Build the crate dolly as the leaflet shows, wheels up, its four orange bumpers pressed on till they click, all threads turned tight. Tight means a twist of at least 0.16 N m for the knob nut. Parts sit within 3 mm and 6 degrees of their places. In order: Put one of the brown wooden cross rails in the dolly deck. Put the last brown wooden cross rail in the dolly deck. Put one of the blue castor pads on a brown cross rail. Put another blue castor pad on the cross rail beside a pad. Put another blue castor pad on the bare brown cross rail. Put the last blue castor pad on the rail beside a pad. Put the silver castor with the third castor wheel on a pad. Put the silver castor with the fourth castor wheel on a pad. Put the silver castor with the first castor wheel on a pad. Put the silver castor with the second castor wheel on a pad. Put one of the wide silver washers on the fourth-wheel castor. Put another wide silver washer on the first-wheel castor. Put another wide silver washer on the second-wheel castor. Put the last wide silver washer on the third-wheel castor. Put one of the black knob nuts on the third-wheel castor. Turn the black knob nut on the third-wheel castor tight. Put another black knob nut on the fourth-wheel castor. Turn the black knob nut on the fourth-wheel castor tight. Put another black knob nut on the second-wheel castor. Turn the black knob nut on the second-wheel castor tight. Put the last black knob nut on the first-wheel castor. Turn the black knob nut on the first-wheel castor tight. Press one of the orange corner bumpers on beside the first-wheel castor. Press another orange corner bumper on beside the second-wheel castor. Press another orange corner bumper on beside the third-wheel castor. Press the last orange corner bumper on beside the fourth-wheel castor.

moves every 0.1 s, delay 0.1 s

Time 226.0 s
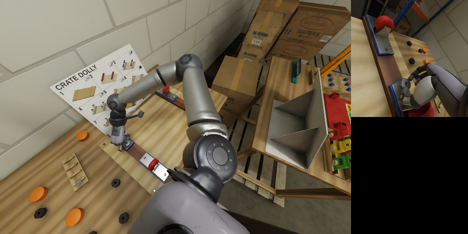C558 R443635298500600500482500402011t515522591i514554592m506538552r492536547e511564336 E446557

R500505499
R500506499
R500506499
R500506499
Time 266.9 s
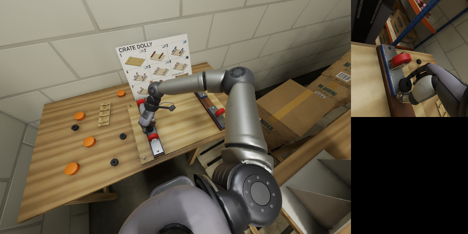C558 R468634317500600500441500419025t513513604i512566605m506536562r492534555e546564321 E477557

R499500499500482500500
R500500499500474500500
R499500499500468500500
R499499499500464500500
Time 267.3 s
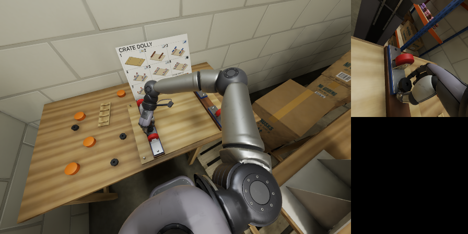C558 R468634317499600500461500408025t513513604i512566605m506536562r492534555e542565322 E477557

R499499499501462500500
R499499499501461500500
R500499499501461500500e471504499
R500499499500461499500
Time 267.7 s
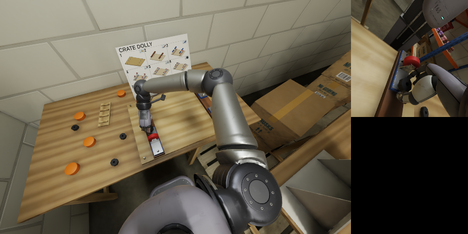C558 R468634317499600500506500400025t513513604i512566605m506536562r492534555e532566322 E477557

R500500499500462499500
R499499499500462500500
R499500499501462500500
R500499499501462500500
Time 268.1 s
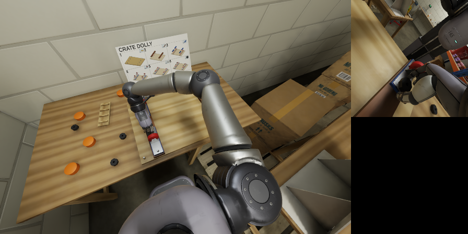C558 R468633317499600500550500413025t513513604i512566605m506536562r492534555e522567321 E477557

R500499499501463500500e483498496
R500499499500468500500
R499500498500473500500
R500500499500481499500
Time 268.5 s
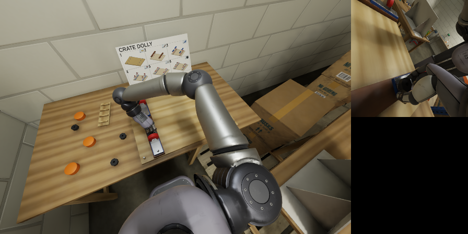C558 R468633318499600500581501442025t513513604i512566605m506536562r492534555e516566320 E477557

R500500499500487499500t500504500i500496500
Rt500505500i500495500
hold
Rt499504500i500495500
